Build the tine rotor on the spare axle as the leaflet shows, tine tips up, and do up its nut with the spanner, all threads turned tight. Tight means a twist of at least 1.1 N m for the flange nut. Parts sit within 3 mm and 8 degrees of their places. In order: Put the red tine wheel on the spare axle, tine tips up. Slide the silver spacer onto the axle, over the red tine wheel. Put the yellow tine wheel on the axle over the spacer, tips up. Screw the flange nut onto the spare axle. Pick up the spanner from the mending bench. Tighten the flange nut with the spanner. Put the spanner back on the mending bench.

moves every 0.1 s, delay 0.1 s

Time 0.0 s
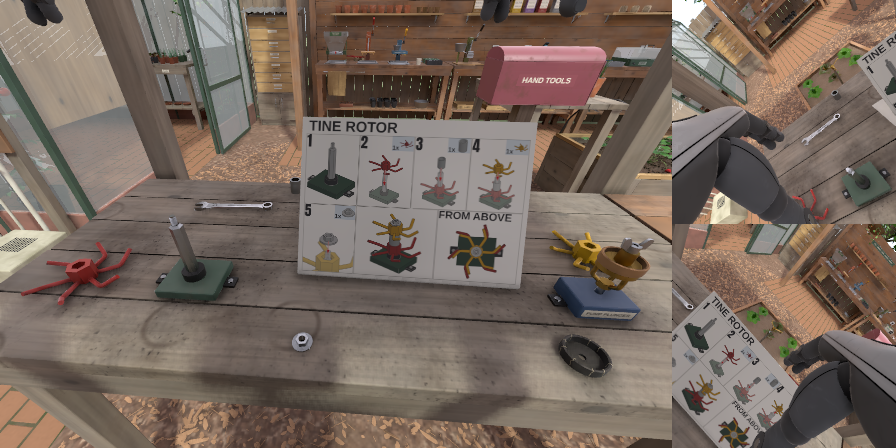C536 R547497334500600500493500600096t515488623i521606624m504606625e594493274 L430498324500600500507500400096t515512623i521394624m504394625e397497256 E496535

hold
R500496499e499503506 L500496499e500503506
R500488498e496504514 L500488498e502504515
R500480498501500500500e492501517 L500480498501500500500e505500519
R500476498e488496516 L500476498e509495519
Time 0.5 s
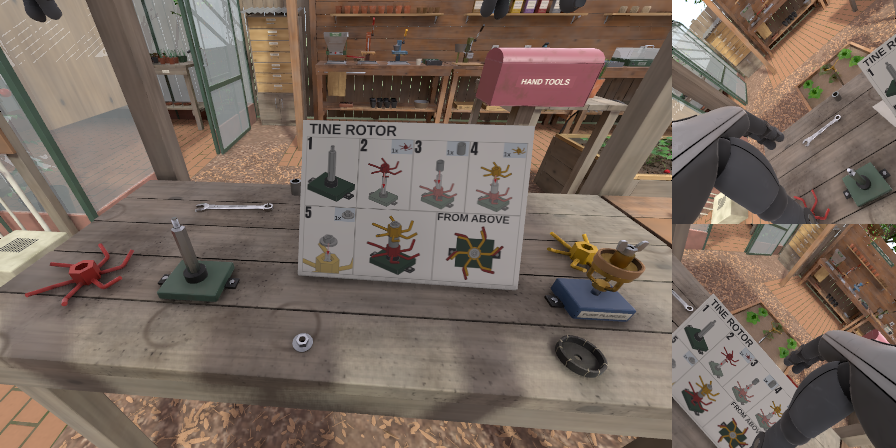C536 R547496335500600501493499600096t515488623i521606624m504606625e592498280 L430497325500600501507501400096t515512623i521394624m504394625e398501263 E496535

R500475499e485493513 L500475499e512492517
R500479502e485492510 L500479502e512489513
R500486503499500500500e491492506 L500486503499500500500e507489506
R500495503e497495503 L500495503
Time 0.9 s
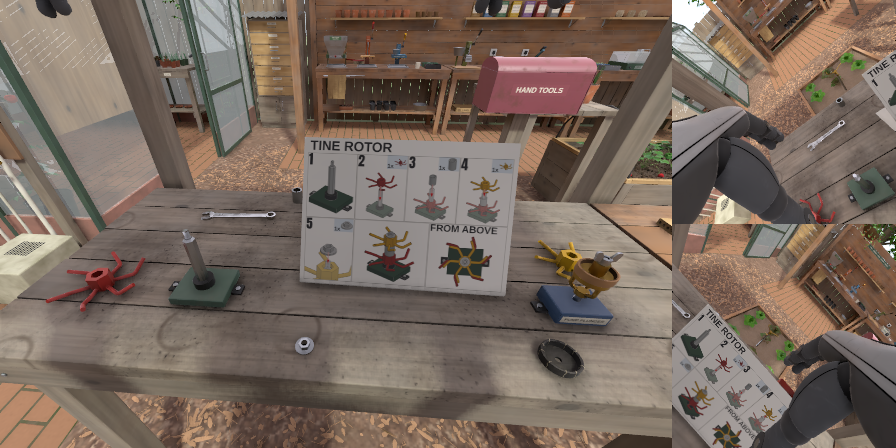C536 R547497340500600500493500600096t515488623i521606624m504606625e586504289 L430498330500600500507500400096t515512623i521394624m504394625e402506272 E496535

R500500502
hold
hold
hold
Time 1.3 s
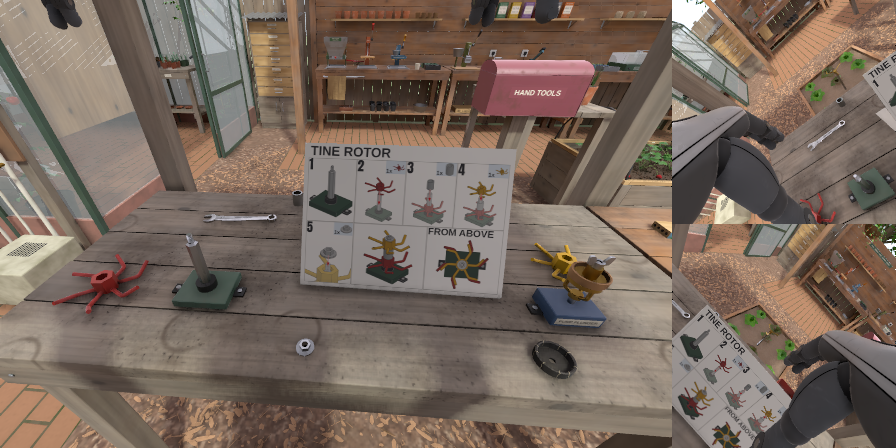C536 R547498341500600500494500600096t515488623i521606624m504606625e587505289 L430499331500600500507500400096t515512623i521394624m504394625e402507273 E496535

L498503500500499500500t500498501i500502501m500502500
L494510502500497499500t500493501i500507501m500508500
L488520505501494497500t500489501i500511501m500512500e482510492
L483529507501491496500t500487500i500513500m500512500e475512486
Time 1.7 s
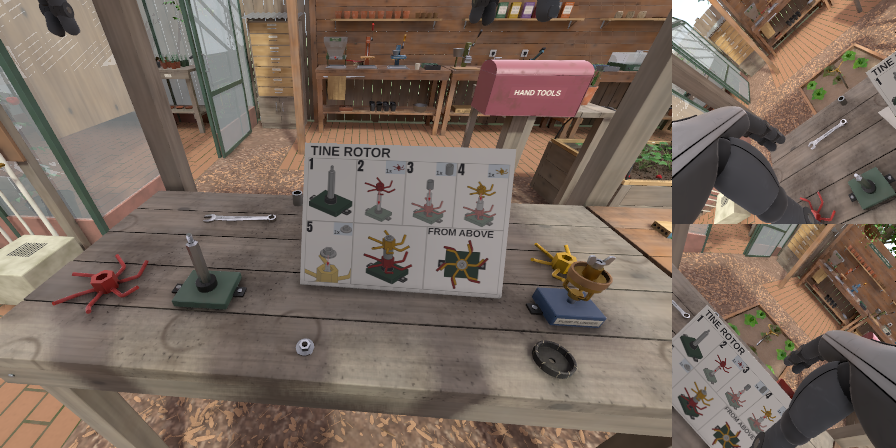C536 R547498341500600500493500600096t515488623i521606624m504606625e586505289 L427503332502600501511500401088t515505624i521402626m504402625e398510272 E496535

L478539509502488495500t500488500i500511500m500512500e470516481
L475547511502485494500t500489500i500511500m500512500e470524483
L472551512502484493500t500489500i500506500m500504500e472530485
L472552513502484492500t500497500i500501500m500501500e476531487
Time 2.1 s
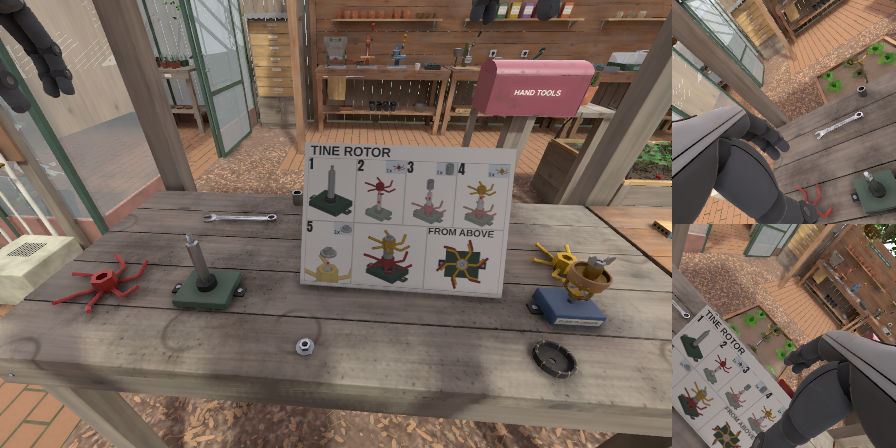C536 R547498341500600500493500600096t515488623i521606624m504606625e586505289 L417522337510599505531501405060t515490624i521416626m504415625e386519265 E496535

L472552512502484493500t500497500i500502500m500502500e479529486
L472552512503484494500t501485498i500511499m500507499e481529485
Re500500500 L472552512504485494500t499500500i500501500m500502500e484530486
L472552512504485494500t499504500
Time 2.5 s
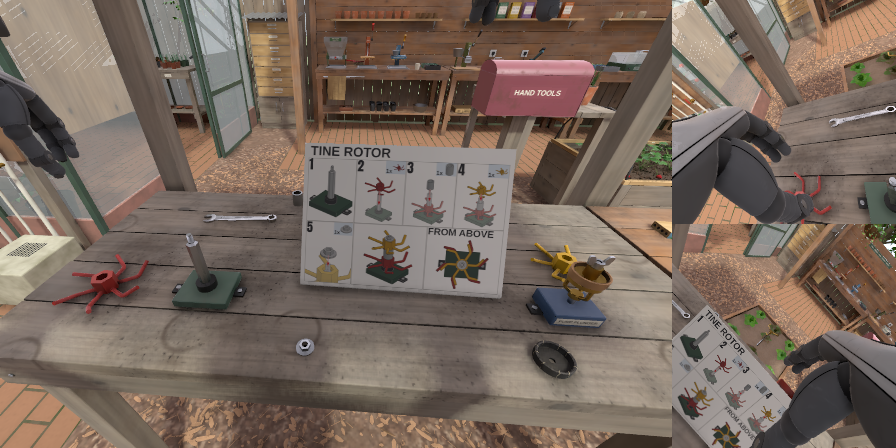C536 R547498341500600500493500600096t515488623i521606624m504606625e587505290 L406544342518598512552501415046t516481624i521422625m504419625e378532259 E496535

L472551511504484494500
L472552511505484494500
L473552511505484495500
L473552512505484495500
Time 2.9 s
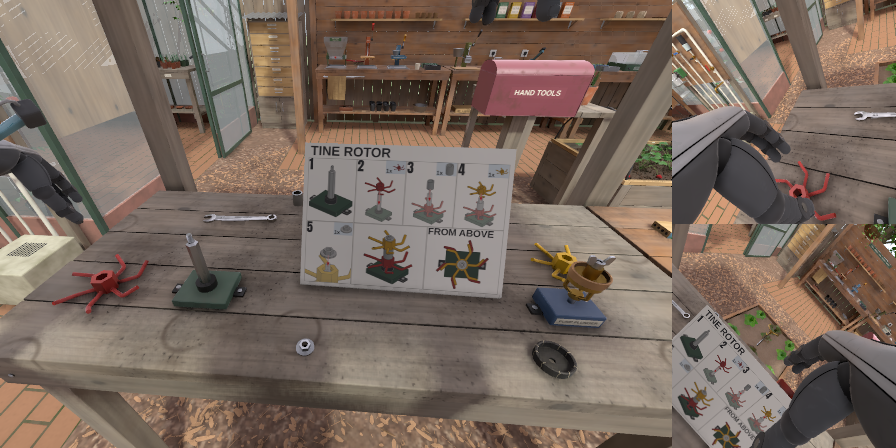C536 R547498341500600500493500600096t515488623i521606624m504606625e587505290 L394566347522595523571501429056t515488624i521417626m504417625e374542253 E496535

L473551511505484495500
L474549510505485496500
L480543508504488497500e499510497
L486537507503491498500
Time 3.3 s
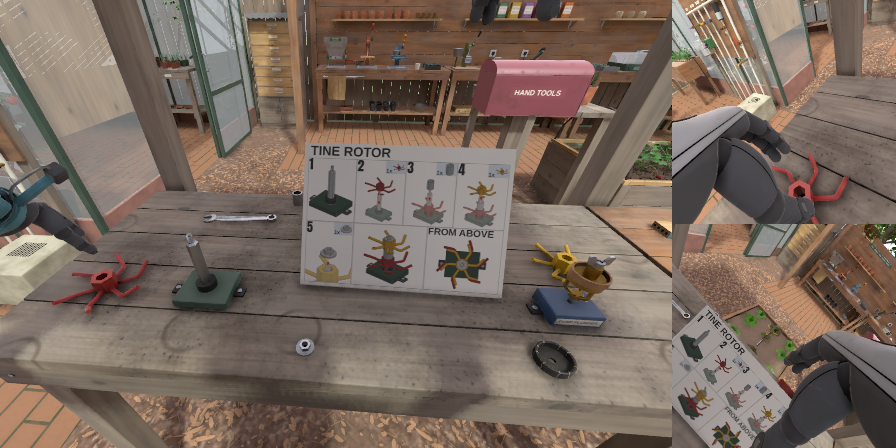C536 R547498341500600500493500600096t515488623i521606624m504606625e587505290 L384587352522592533584500446057t515488624i521417626m504417625e373548252 E496535

L492526504502495499500
L497517501
L500507500
L501502500
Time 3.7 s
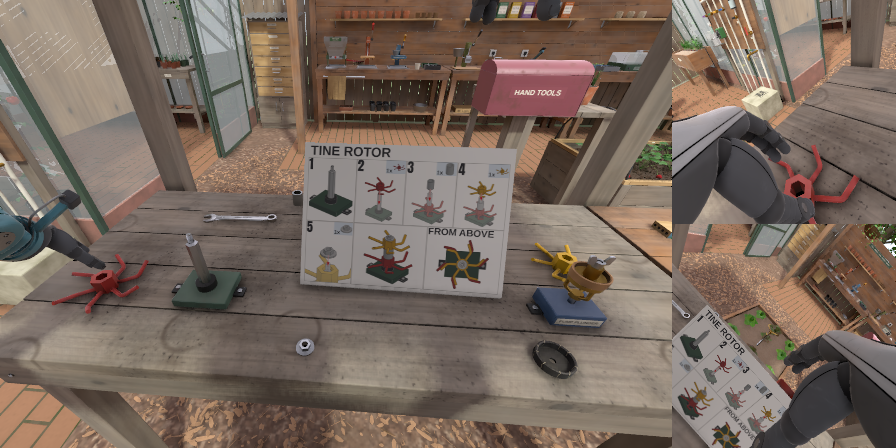C536 R547498341500600500494500600096t515488623i521606624m504606625e586505290 L382595353521591536586500449057t515488624i521417626m504417625e373550252 E496535

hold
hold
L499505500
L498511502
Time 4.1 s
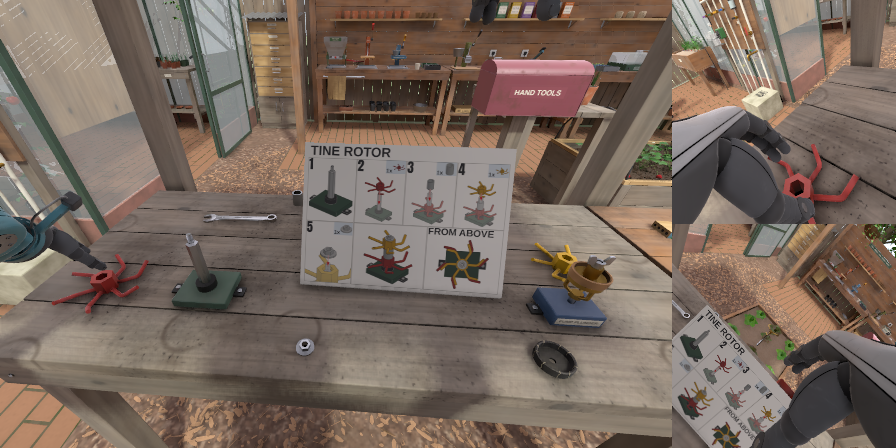C536 R547498341500600500493500600096t515488623i521606624m504606625e586505290 L382595353521591536586500449057t515488624i521417626m504417625e373551252 E496535

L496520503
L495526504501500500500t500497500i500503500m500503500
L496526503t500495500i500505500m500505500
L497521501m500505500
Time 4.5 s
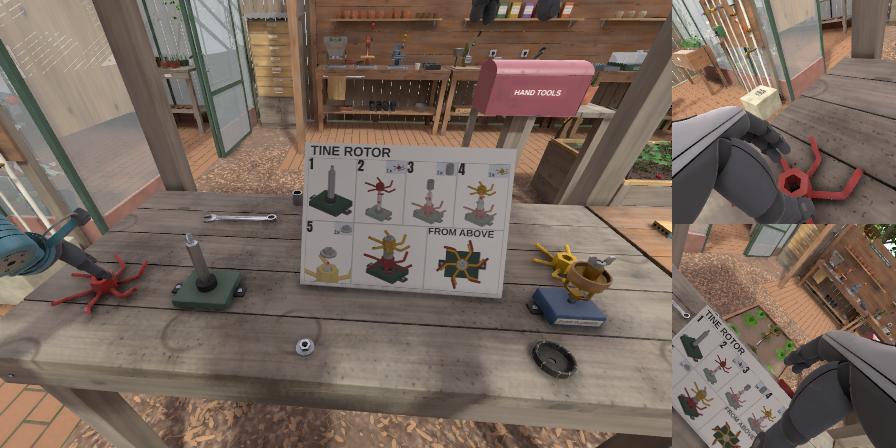C536 R547498341500600500493500600096t515488623i521606624m504606625e586505290 L380605354521591536586500449052t515486624i521420626m504419625e374554253 E496535

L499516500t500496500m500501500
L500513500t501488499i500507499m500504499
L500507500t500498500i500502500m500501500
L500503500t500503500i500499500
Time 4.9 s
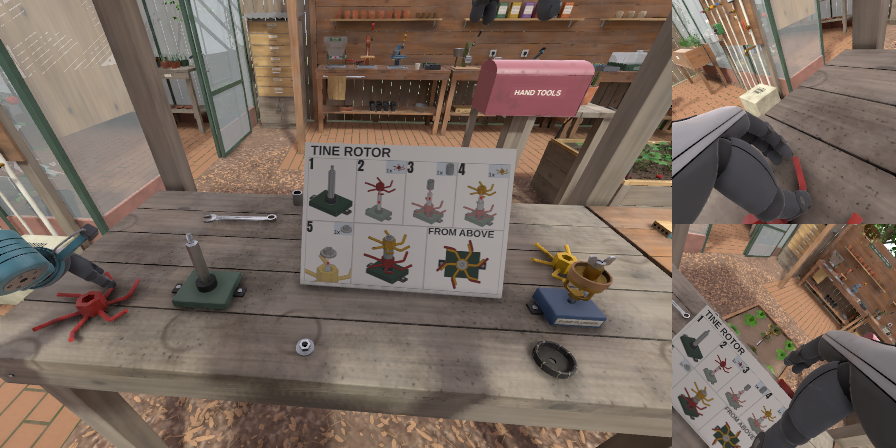C536 R547498341500600500493500600096t515488623i521606624m504606625e586505290 L380610354521591536586500449038t515478624i521425625m504423625e375556253 E496535

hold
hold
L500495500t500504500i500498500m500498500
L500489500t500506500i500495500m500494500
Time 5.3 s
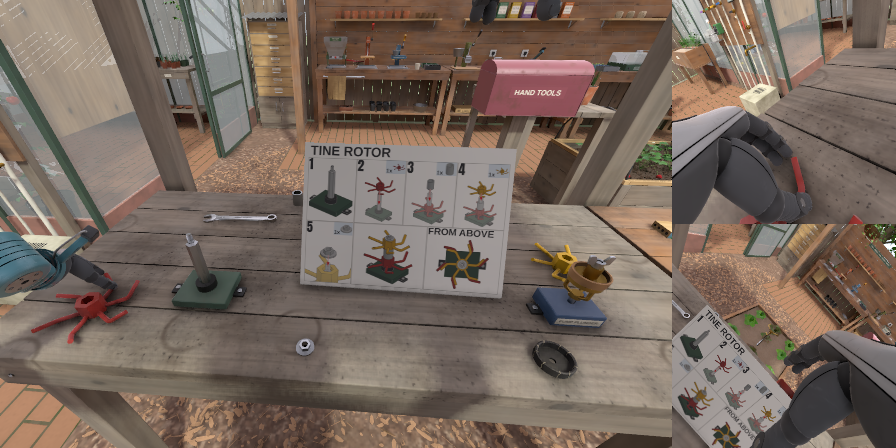C536 R547498341500600500493500600096t515488623i521606624m504606625e586505289 L380610354521591537586500449047t515484624i521422625m504422625e375556253 E496535

L501481498i500495500m500495500
L502476494
L506475484
L509480473
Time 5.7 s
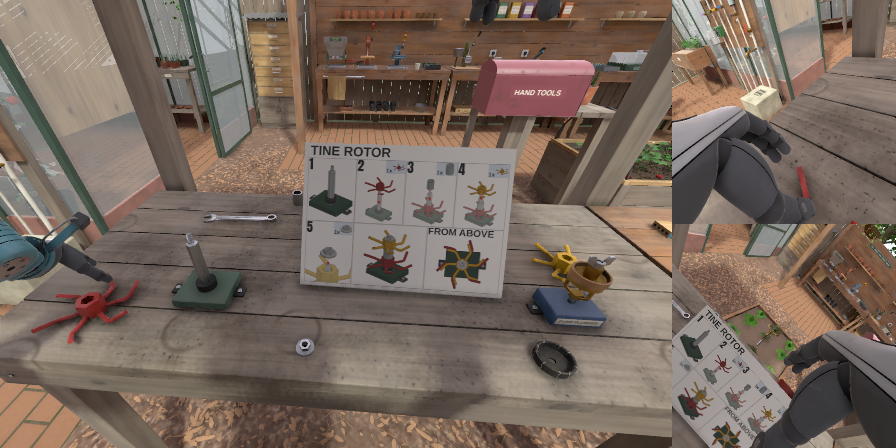C536 R547498341500600500493500600096t515488623i521606624m504606625e586505289 L381601351521591537586500449056t515489624i521418625m504418625e373553250 E496535

L511485468500501499500
L511488470
L508492478
L505495486
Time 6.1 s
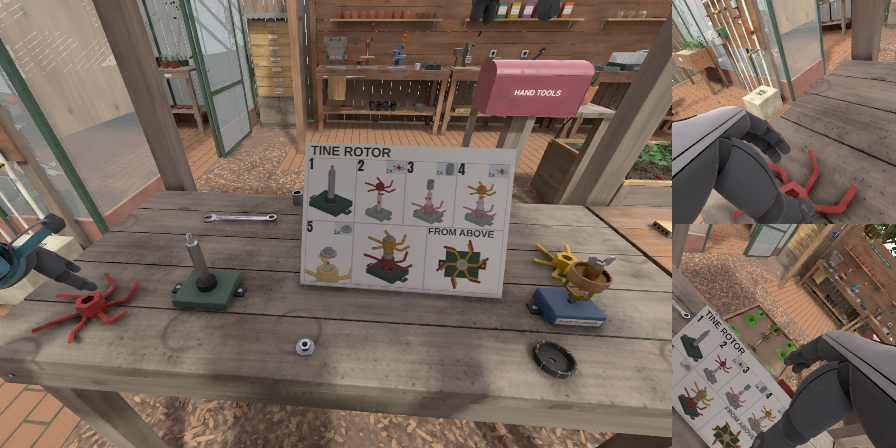C536 R547498341500600500493500600096t515488623i521606624m504606625e586505290 L385596339522590537586500449056t515489624i521418625m504418625e370550240 E496535

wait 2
L500500500
hold
L500500500
L499505501
